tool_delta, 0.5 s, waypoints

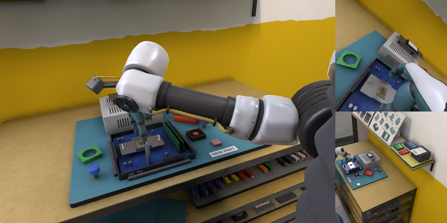R -95 279 490, 0 100 0, -35 0 94, 69, tips 15 5 124, 24 88 126, 6 89 126, -10 40 66, -21 40 59. Base. Camera 356, -3 42 91, 100 7 0

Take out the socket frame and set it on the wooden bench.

R500500530500500500499t500499500m500501500r500500500l499500499 B500500500
